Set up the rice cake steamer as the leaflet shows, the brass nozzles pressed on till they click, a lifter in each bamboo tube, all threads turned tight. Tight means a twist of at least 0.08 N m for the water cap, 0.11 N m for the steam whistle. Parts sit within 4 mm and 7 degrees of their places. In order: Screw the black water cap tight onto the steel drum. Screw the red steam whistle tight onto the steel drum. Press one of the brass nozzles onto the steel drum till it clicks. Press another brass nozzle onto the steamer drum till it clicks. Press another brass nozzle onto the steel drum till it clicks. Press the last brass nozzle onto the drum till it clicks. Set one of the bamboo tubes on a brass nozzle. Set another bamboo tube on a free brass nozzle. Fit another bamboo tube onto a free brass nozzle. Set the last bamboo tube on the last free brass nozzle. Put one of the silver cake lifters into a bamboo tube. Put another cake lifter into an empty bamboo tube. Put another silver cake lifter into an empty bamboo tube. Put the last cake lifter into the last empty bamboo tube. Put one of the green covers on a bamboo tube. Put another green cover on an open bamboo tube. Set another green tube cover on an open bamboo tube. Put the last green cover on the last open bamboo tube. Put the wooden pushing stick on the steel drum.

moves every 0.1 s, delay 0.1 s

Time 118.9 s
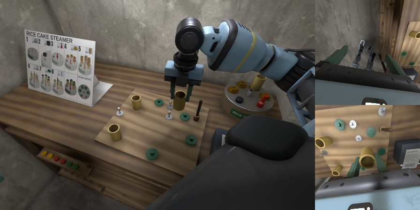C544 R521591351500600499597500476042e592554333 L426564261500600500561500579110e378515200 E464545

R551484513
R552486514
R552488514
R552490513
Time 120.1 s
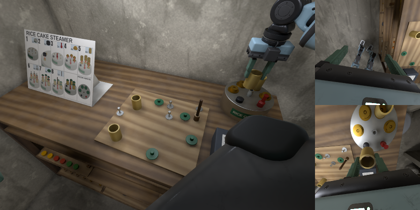C544 R590582369500600499597500476042e627537303 L426564261500600500561500579110e378515200 E464545

R551511513
R548515512
R538521510
R526525507
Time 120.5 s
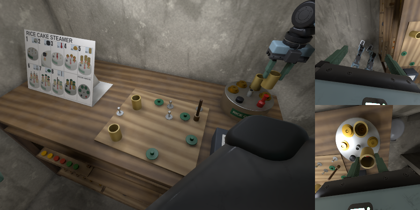C544 R613588374500600499597500476042e629535299 L426564261500600500561500579110e378515200 E464545

R513523504
R505517502
R501509501
hold
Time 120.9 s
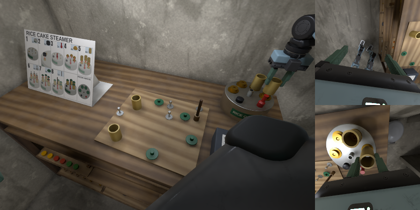C544 R617596375500600499597499476042e629536299 L426564261500600500561500579110e379515200 E464545

hold
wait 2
R500504499500501500500
R500508499
R500509500
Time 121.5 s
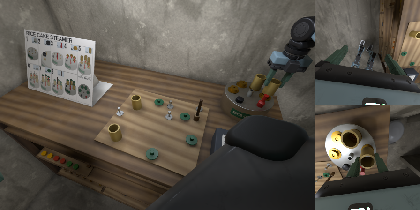C544 R617597375500600499597499475042e629536300 L426564261500600500561500579110e379515200 E464545

R500508500501500500500
R499509500
R500509500
hold
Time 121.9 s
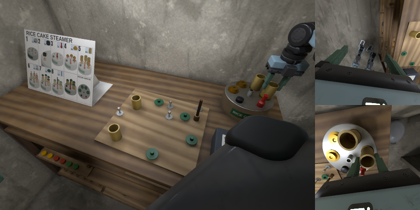C544 R617601375500600500597500475042e629536299 L426564261500600500561500579110e379515200 E464545

hold
hold
R500501500500500500510
hold
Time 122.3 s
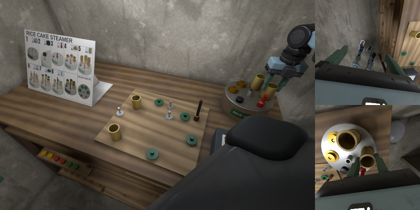C544 R617602375500600500597500475045e629536300 L426564261500600500561500579110e379515200 E464545

hold
hold
R500495500
R500487500
R497480500e501502499
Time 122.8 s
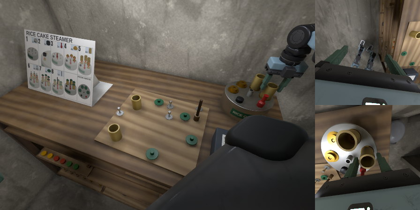C544 R617601375500600500597500475052e629536299 L426564261500600500561500579110e379515200 E464545

R493476500
R482477501
R468482501
R456488501500500500506
